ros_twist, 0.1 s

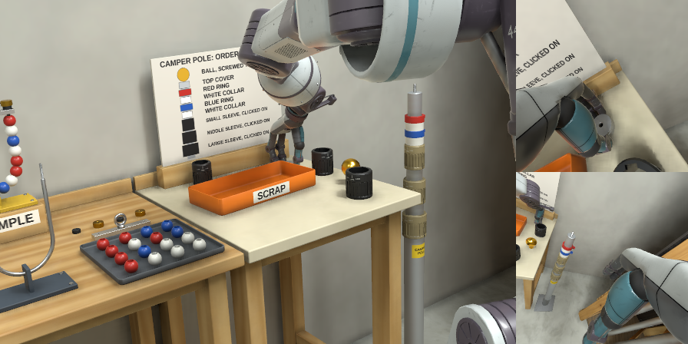R 539 -364 1166, 0 0 -100, 100 0 0, 119, tips 21 -14 152, 30 130 154, 6 130 155. L 988 133 840, 0 -1 -100, -88 -48 1, 43, tips 21 -26 153, 30 -90 154, 6 -89 154. Camera -815 522 1367, 95 -15 -29, -18 -98 -7

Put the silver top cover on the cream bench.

right_twist: {linear: {x: 0.000, y: 0.000, z: 0.000}, angular: {x: 0.00, y: 0.00, z: 0.00}}
right_gripper: {position: 0.119}
right_thumb: {thumb_x: 0.000, thumb_y: 0.000, thumb_z: 0.000}
right_index: {index_x: 0.000, index_y: 0.000, index_z: 0.000}
right_middle: {middle_x: 0.000, middle_y: 0.000, middle_z: 0.000}
left_twist: {linear: {x: -0.001, y: -0.002, z: 0.099}, angular: {x: 0.00, y: 0.00, z: 0.00}}
left_gripper: {position: 0.051}
left_thumb: {thumb_x: 0.000, thumb_y: 0.044, thumb_z: 0.000}
left_index: {index_x: 0.000, index_y: -0.041, index_z: 0.000}
left_middle: {middle_x: 0.000, middle_y: -0.041, middle_z: 0.000}
